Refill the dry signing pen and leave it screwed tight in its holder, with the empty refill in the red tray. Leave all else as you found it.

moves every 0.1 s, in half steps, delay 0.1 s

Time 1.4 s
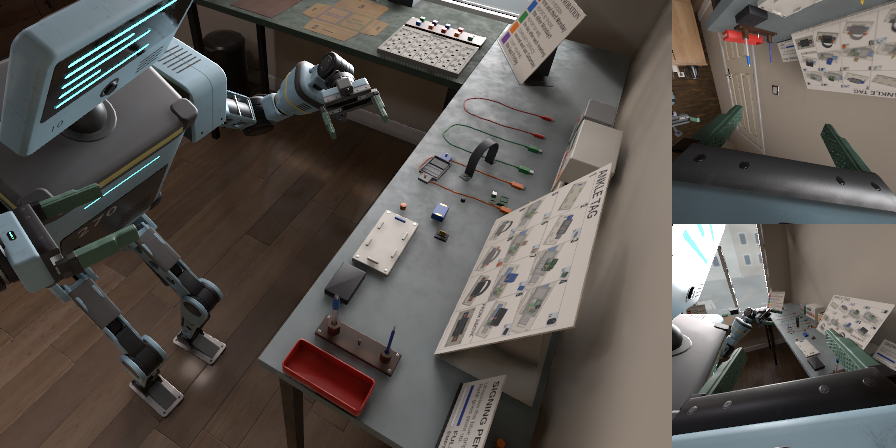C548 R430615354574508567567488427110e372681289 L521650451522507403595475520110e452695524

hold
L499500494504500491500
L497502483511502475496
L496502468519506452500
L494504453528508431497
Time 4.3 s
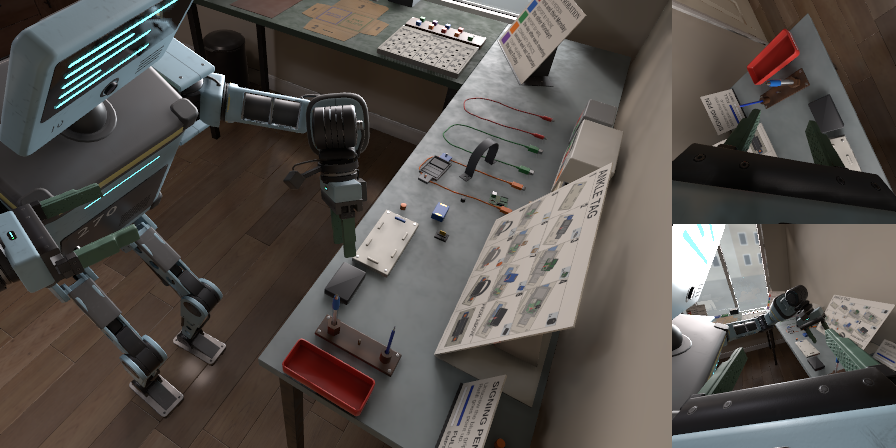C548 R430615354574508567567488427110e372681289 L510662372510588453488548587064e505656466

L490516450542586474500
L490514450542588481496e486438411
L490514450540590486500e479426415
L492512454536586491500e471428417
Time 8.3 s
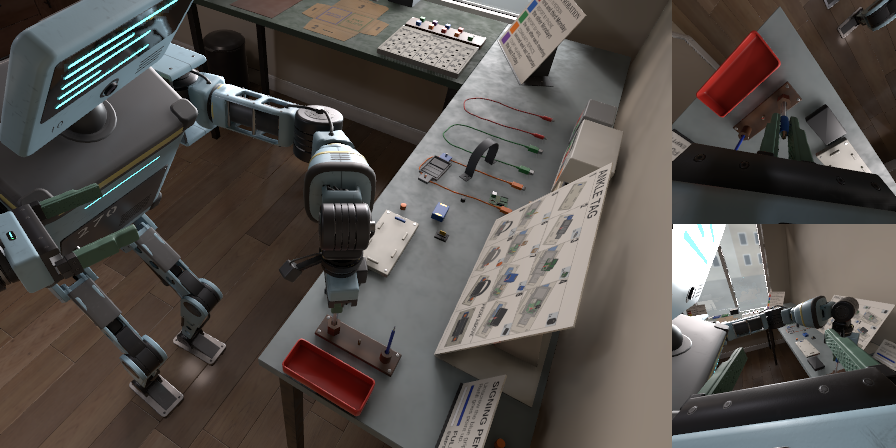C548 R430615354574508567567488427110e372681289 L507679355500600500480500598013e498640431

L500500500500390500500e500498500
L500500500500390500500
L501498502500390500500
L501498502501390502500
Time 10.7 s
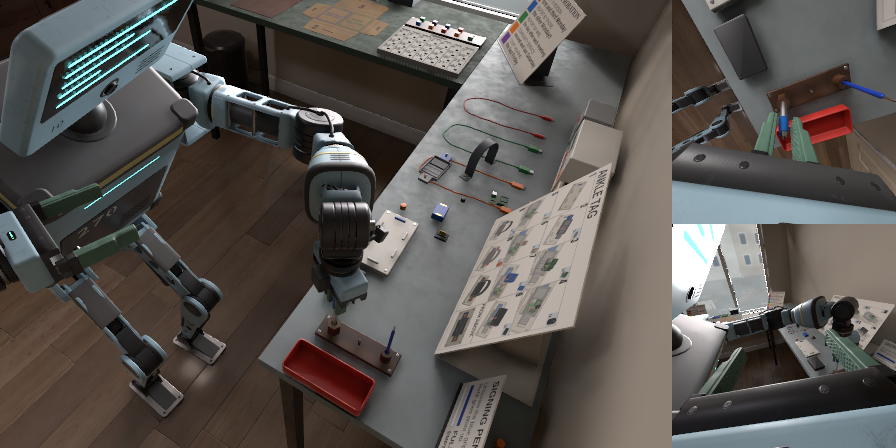C548 R430615354574508567567488427110e372681289 L507679356500600500533500405021e498641430

L500500500500612500500e500492504
L500500500499612498500
L500500500499612498500
L500500500502612499500
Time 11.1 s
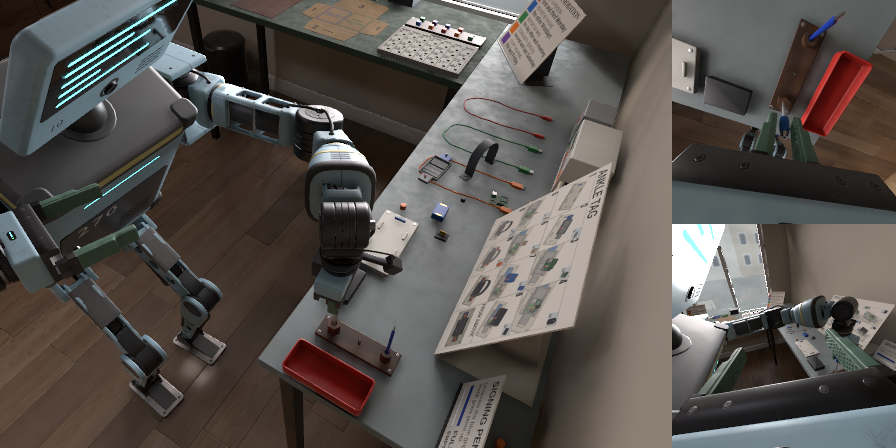C548 R430615354574508567567488427110e372681289 L507679356500600500451500413021e498640431

L500498500502610499500e499492498
L500500500500610500500
L500500500500610500500
L500500500500610500500
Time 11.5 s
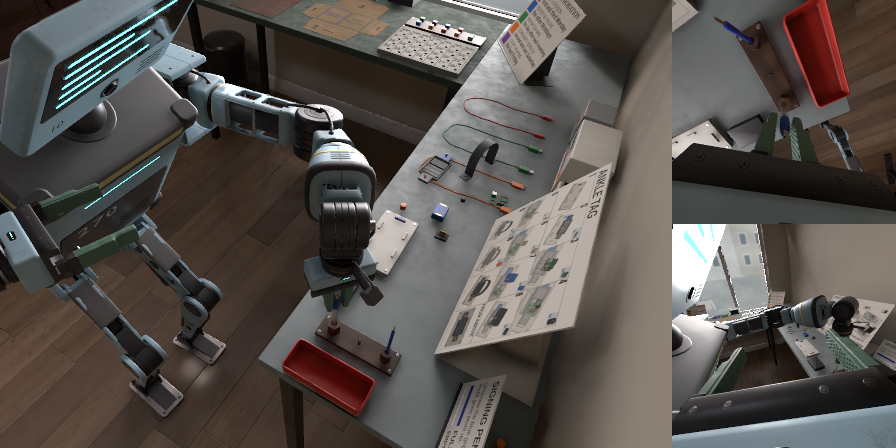C548 R430615354574508567567488427110e372681289 L507679356500600500403500478021e498639431

L500500500499612498500e501496502
L500502500499612498500
L500500500500610500500
L500500500500610500500e500496500
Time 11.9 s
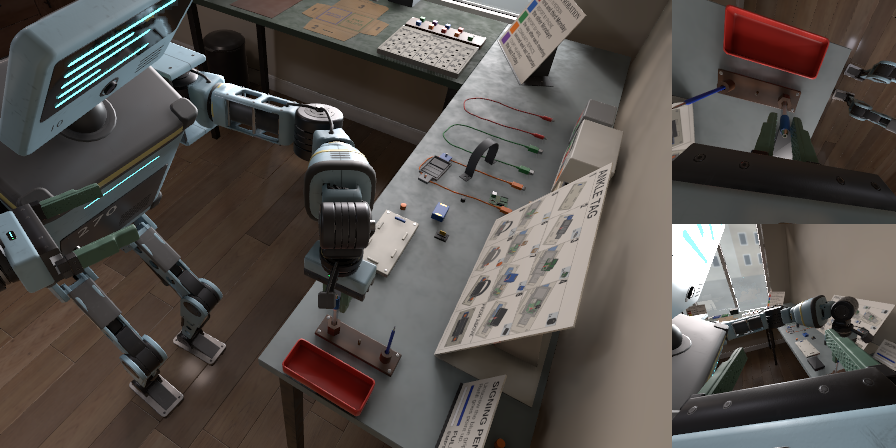C548 R430615354574508567567488427110e372681289 L507679356500600500418500558021e498639431

L500500500499610498500
L500500500499612498500
L500500500500612500500
L500500500500612500500e500494500
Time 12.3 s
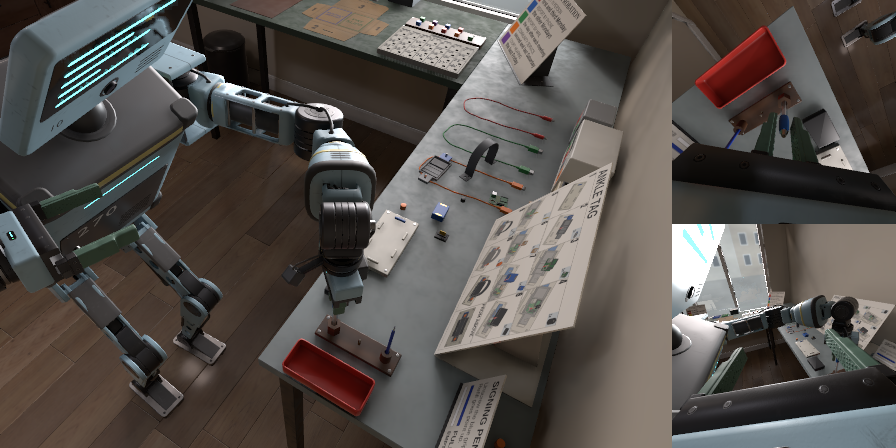C548 R430615354574508567567488427110e372681289 L507679356500600500488500599021e498639431

L500500500499610498500
L500498500499602498488
L500500500500558500500
L500500500500512500500
